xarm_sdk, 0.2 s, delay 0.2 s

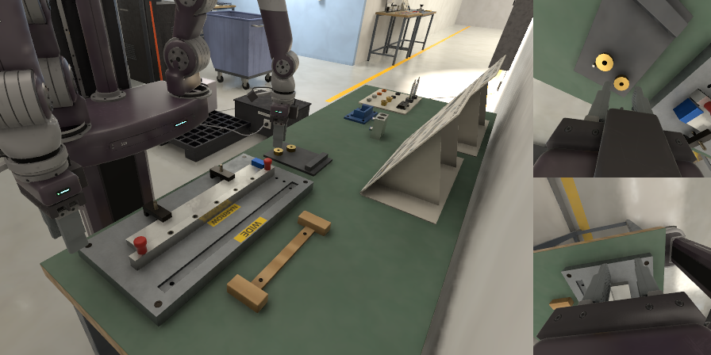R 332 -316 88, 0 0 -100, -100 -1 0, 42. L 322 298 33, 0 0 -100, 40 -92 0, 39. Base. Camera 798 -440 453, -48 69 -54, 80 60 5
right.set_servo_cartesian([332.3, -316.0, 87.8, 179.9, 0.2, -89.4])
right.set_gripper_position(380)
left.set_servo_cartesian([321.9, 297.7, 33.5, -179.8, 0.2, 23.4])
left.set_gripper_position(349)
base.move(0.0, 0.0, 0.0)

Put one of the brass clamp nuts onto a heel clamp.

right.set_servo_cartesian([332.0, -316.4, 87.8, 179.9, 0.2, -89.4])
left.set_servo_cartesian([321.5, 298.8, 6.6, -179.8, 0.2, 23.4])
left.set_gripper_position(331)
base.move(0.1, 0.1, 0.0)
